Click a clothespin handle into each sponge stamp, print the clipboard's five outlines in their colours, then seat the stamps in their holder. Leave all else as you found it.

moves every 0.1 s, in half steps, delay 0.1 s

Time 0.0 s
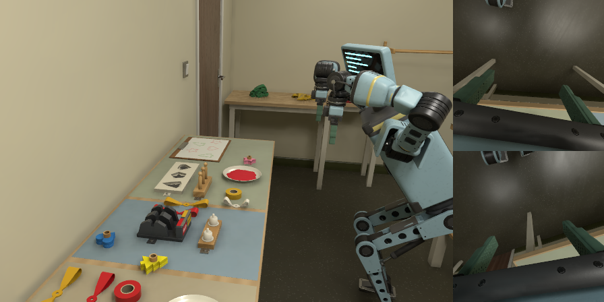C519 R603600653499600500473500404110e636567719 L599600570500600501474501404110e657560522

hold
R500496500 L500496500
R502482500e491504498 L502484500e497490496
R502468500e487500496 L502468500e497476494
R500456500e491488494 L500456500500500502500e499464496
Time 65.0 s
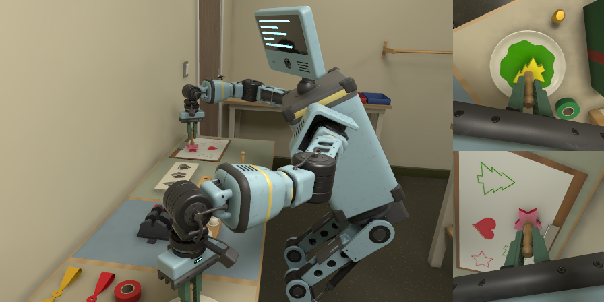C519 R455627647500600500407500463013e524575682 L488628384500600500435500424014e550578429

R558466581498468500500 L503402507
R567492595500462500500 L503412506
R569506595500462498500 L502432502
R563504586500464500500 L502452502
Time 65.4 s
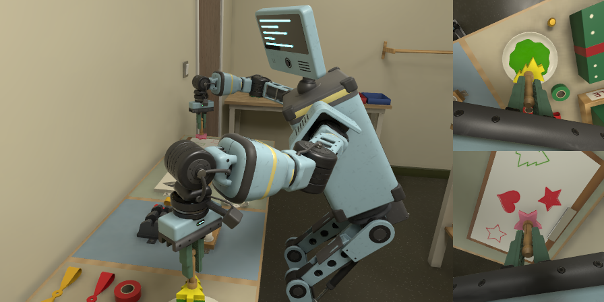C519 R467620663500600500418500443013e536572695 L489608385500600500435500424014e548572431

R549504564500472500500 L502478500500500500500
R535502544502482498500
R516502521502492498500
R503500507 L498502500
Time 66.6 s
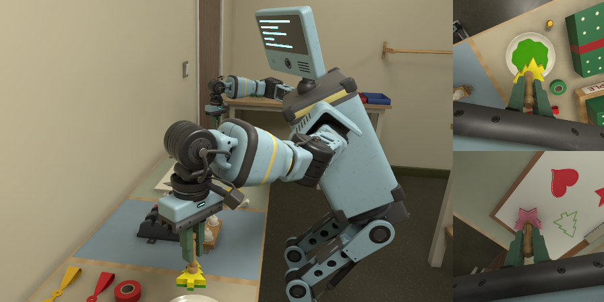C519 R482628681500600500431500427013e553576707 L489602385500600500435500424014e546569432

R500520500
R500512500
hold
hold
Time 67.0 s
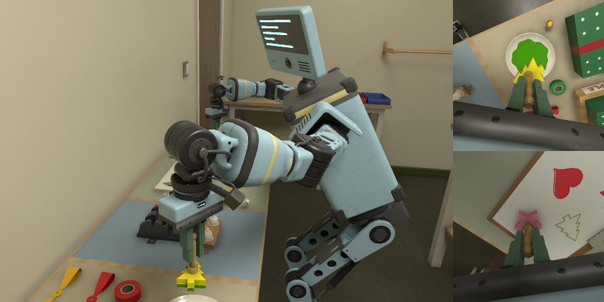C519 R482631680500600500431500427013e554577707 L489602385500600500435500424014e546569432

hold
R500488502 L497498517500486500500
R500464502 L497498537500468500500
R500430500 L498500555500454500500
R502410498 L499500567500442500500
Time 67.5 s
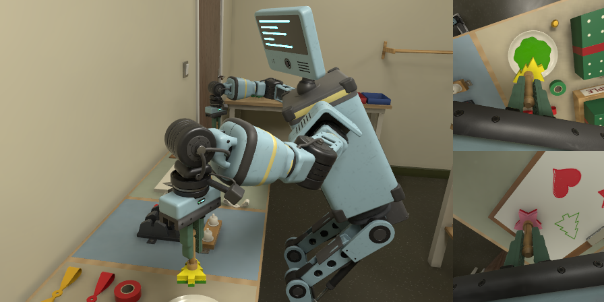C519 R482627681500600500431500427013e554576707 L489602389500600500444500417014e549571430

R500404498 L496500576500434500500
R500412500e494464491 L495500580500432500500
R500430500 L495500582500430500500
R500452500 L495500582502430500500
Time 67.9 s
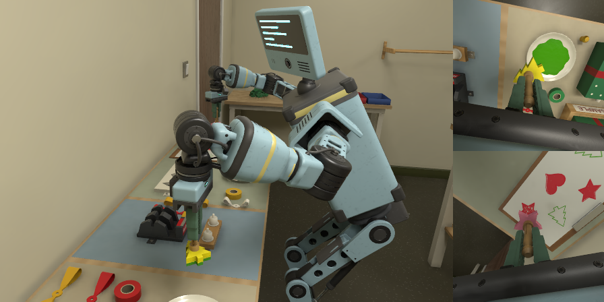C519 R482608680500600500431500427013e552570706 L488602405500600499488499401014e556575428

R500476500 L495500582502430500500
R500494500 L495500580500432500500
L495500580500432500500
R500500500 L495500580500432500500
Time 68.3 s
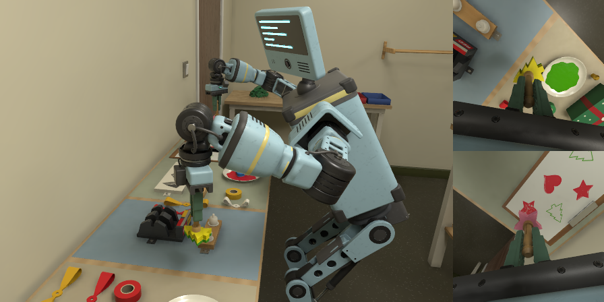C519 R482601680500600500431500427013e552567705 L487602423500600499539499408014e558577427

L495500580500430500500
L495500580500430500500
L493500583500430500500e480496504
L495500580500432502500
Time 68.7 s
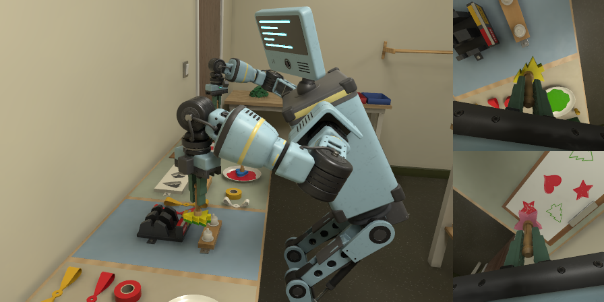C519 R482601680500600500431500427013e551567705 L486602440500600499579499439014e556575428

L495500580500430502500
L495498578500430502500
L496500576502434500500
L495500572502440500500
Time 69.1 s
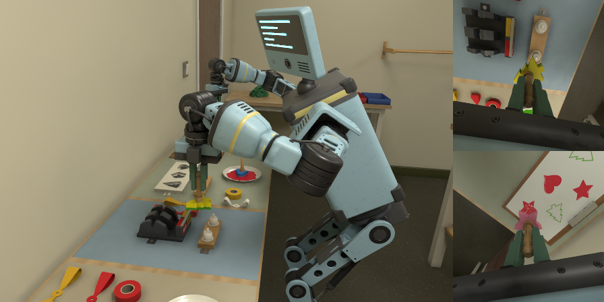C519 R482601680500600500431500427013e551567705 L484602458500600499599500487014e550573430

L497500558500450500500
L497500539500466500500
L499500518500482500500
hold
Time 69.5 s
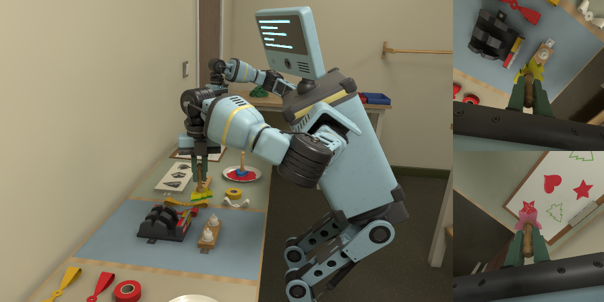C519 R482602681500600500431500427013e551567705 L484602471500600500597500523014e546570432

L500500500
hold
hold
B500498494
B500495485
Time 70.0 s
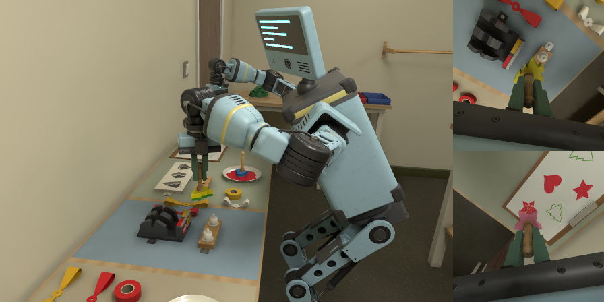C519 R482601680500600500431500427013e551567705 L484602471501600500597500525014e545569432

B499491474
B499488463
B498485454
B498482445
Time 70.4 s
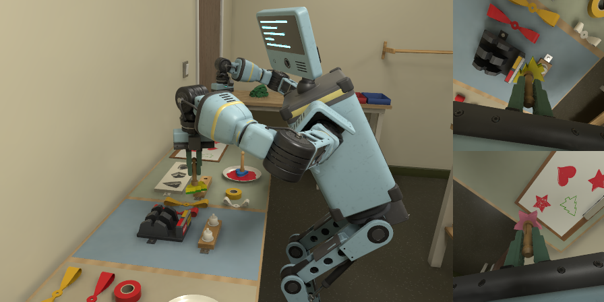C519 R491601692500600500426500433013e562567712 L477602483501600500598499518014e536569440

B498479438
B498477432
B497476427
L500500500500500502500 B497475424
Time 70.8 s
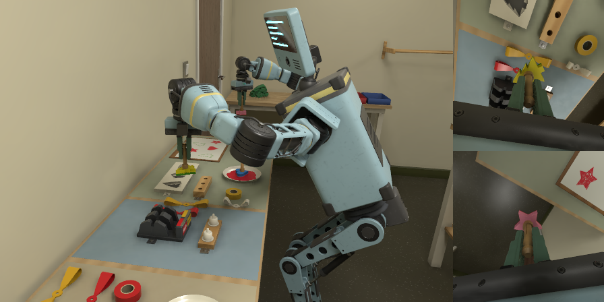C519 R518601719500600500415500447013e591567725 L466602517501600500600499500014e516569463

B497475422
B497475422
B496475422
L502498500 B497475425
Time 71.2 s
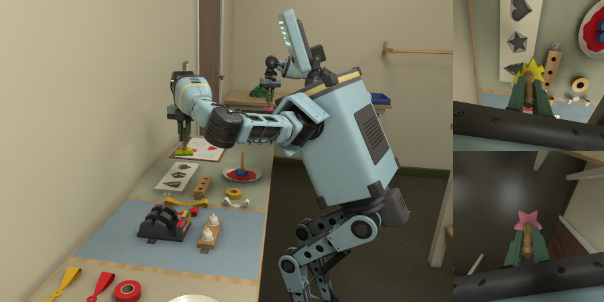C519 R558602746500600500405500469013e631567734 L460602561500600500597500476014e496569497

B497476428
B497479434
B498481442
B499484450
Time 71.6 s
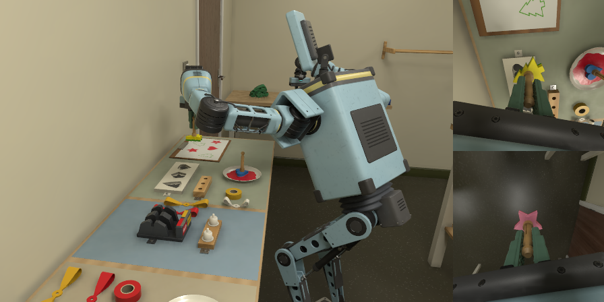C519 R601602761500600500400500490013e670567734 L465602602500600500590500456014e486569531

B499487459
B499490468
B499493479
B500497490
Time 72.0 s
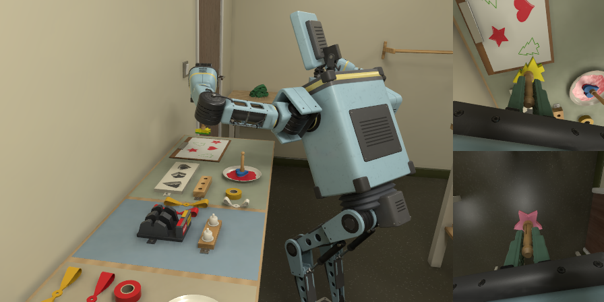C519 R627602765500600500400500503013e692567729 L472602625500600500583500445014e484569553

hold
hold
hold
hold
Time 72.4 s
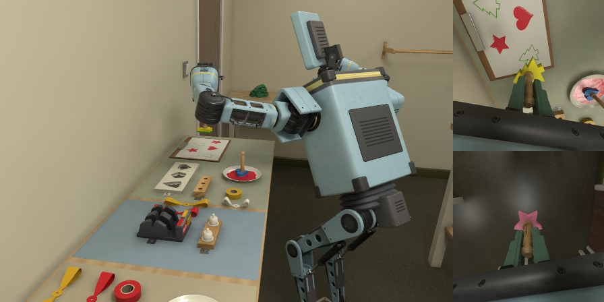C519 R630601765500600500400500505013e694567729 L473602628500600500582500443014e483569556

hold
hold
L500522502
L503544506
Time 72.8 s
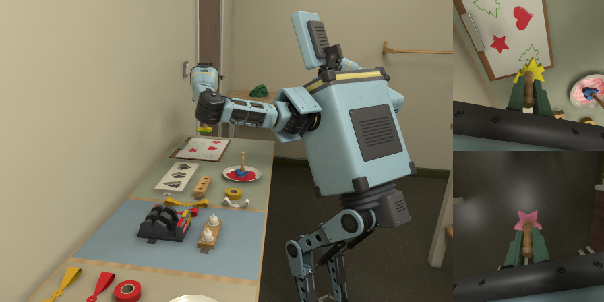C519 R631601766500600500400500505013e694567729 L473602628500600500582500443014e483569555

L506564509
L506572511500502500500
L506564509
L505546505
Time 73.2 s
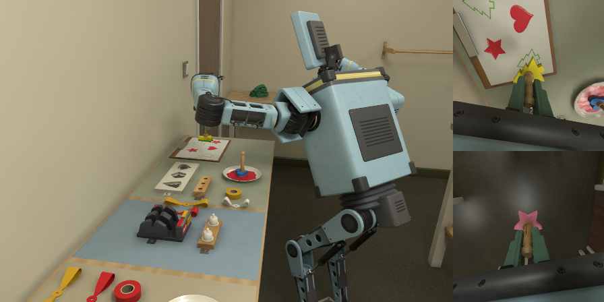C519 R631601766500600500400500505013e694567729 L474614630500600500582500443014e483572555

L503524504
hold
L500500500
hold
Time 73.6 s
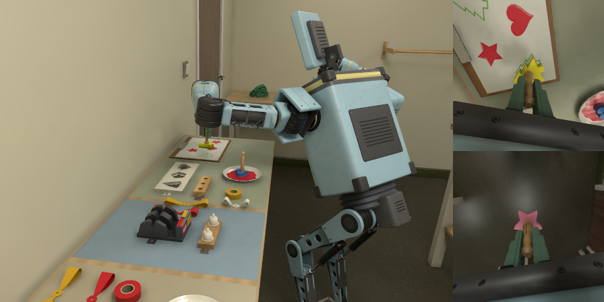C519 R631601766500600500400500505013e694567729 L475621631500600500582500442014e483573555

L500502500
L498518498
L497536496500502500500
L497542496
L497536496500502500500
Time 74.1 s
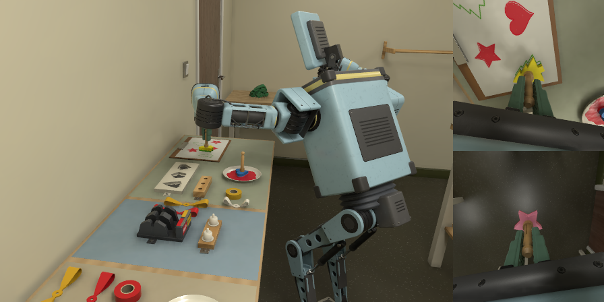C519 R631601766500600500400500505013e694567729 L474626630500600500581500442014e483574554

L500526498
L500518500
L500510500
hold
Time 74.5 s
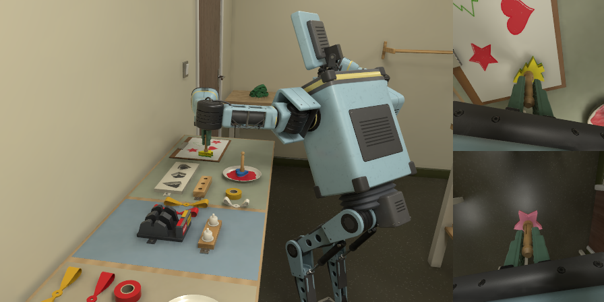C519 R631601765500600500400500505013e694567729 L474630630500600500581500441014e483576554

hold
L500488500
L499466504
L494444522500508500500e494484523
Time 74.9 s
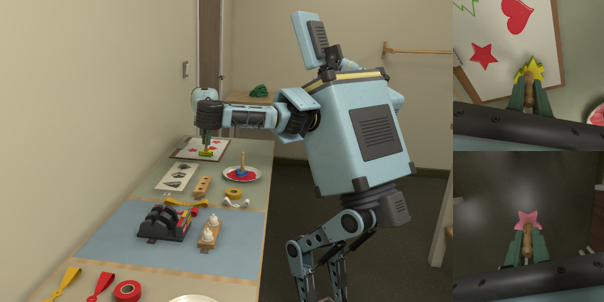C519 R631602766500600500400500505013e694567729 L474629630500600500581500441014e483575554

L487440541500516500500e490478545
L479464569500526500500e487474570
L471488593500536500500e487472592
L469502604500540500500e491480602
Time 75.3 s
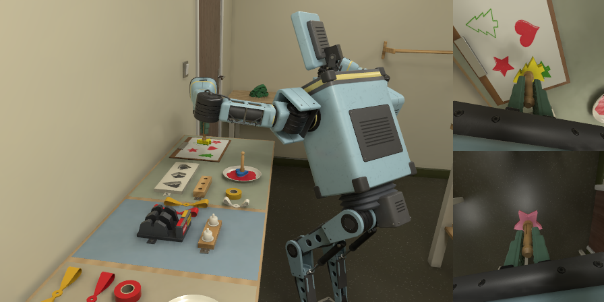C519 R631601765500600500400500505013e694567729 L470619641500600500571500430014e481571563

L468504602500540500500
L471506593502536500500
L475504582502532502500
L479504563502524502500
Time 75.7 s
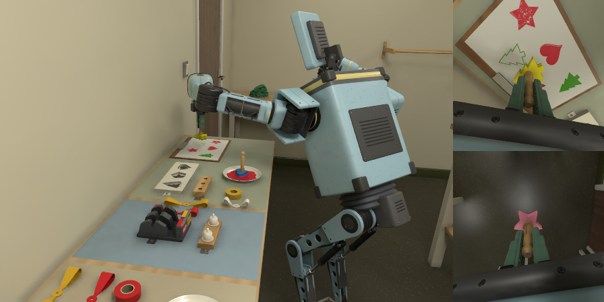C519 R631602766500600500400500505013e694567729 L463620662501600500549499413014e480567585

L485502541500516500500
L492502520500508500500
hold
hold
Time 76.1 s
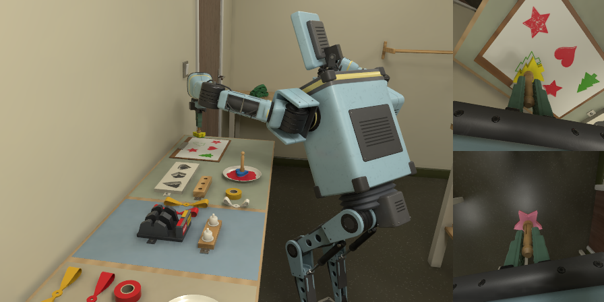C519 R631602766500600500400500505013e694567729 L461620670500600500539500408014e482567596

hold
L500498500
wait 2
L500498500
hold
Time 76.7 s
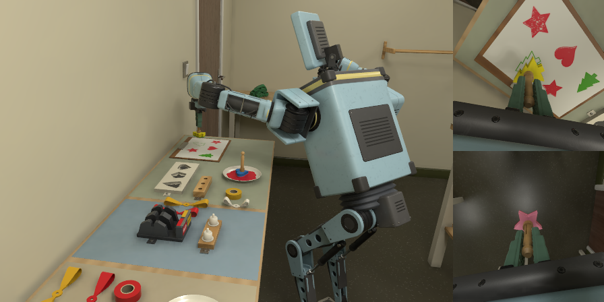C519 R631601766500600500400500505013e694567729 L461620670500600500539500408014e482566596

hold
hold
L500520500500502500500
L500540502
L500546502
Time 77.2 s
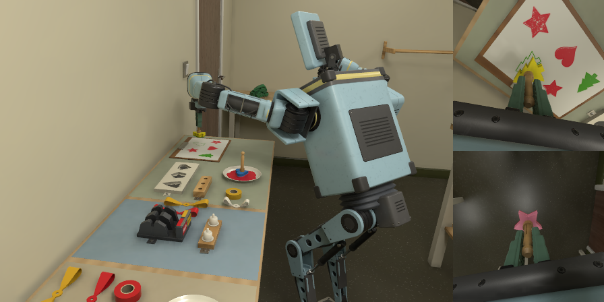C519 R631601765500600500400500505013e694567729 L461621670500600500539500408014e482567596

L500540502
L500530502
L500520500e498514498
hold
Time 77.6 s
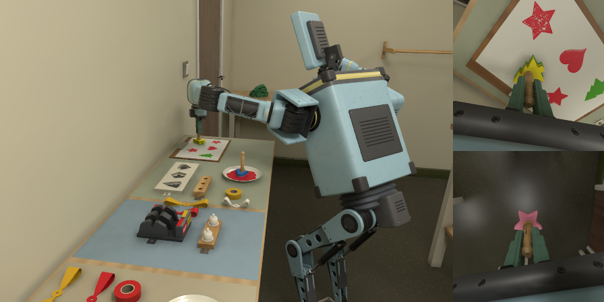C519 R631601766500600500400500505013e694567729 L461630671500600500538500408014e481570597

L500506500500502500500
hold
hold
R495500483 L500484500
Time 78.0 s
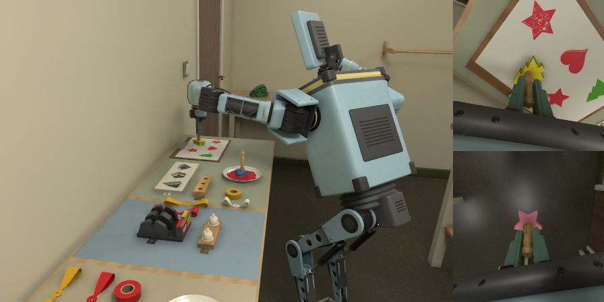C519 R631601765500600500400500505013e694567729 L461630671500600500538501407014e481571597

R491500461 L499460496
R488500439 L498434478500498500500
R485500421 L497426454500496500500
R484498417 L498446423500496500500
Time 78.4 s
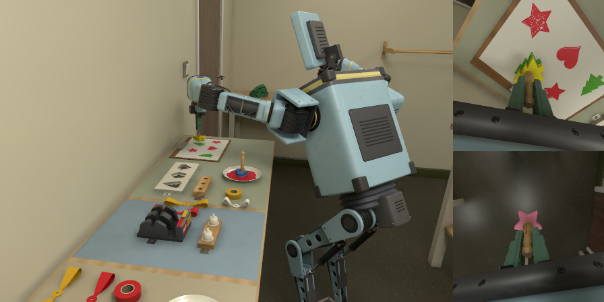C519 R629602758500600500400500505013e697568728 L461622669500600500538500408014e481568595

R483498424 L495474397500494500500e492504402
R486500437 L492490383500494498500e495520389
R490500457 L492496383498494498500e503526389
R496500480 L494500383498494500500
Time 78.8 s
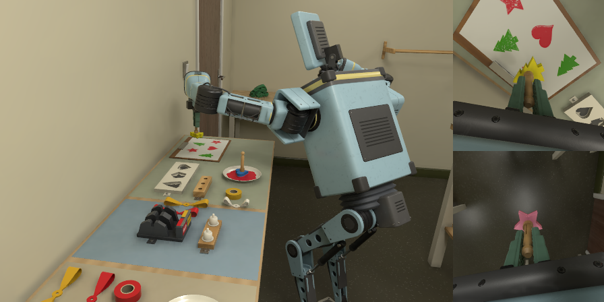C519 R626602742500600500400500505013e698567727 L460615648500600501542501409014e480567574

L494500385498494500500
R500500500 L494500383500494498500
L494500383500494498500
L494500391498494500500
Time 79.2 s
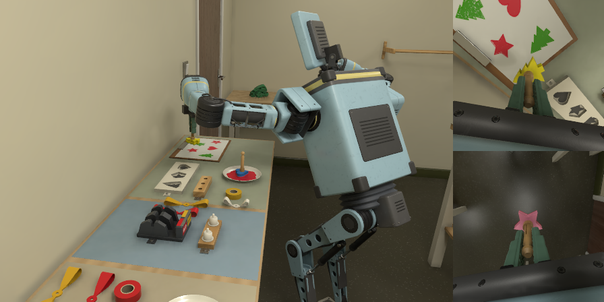C519 R625602739500600500400500505013e698567727 L459615623500600501546501411014e484574552

L494500403498494500500
L496500427
L497500450500498498500
L497500474
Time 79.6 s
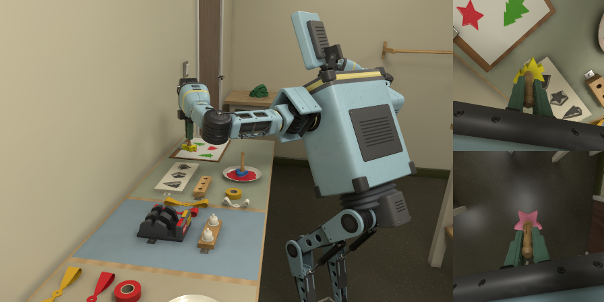C519 R625602739500600500400500505013e698567727 L458615602500600501549501413014e491583536

L499500492
hold
hold
hold
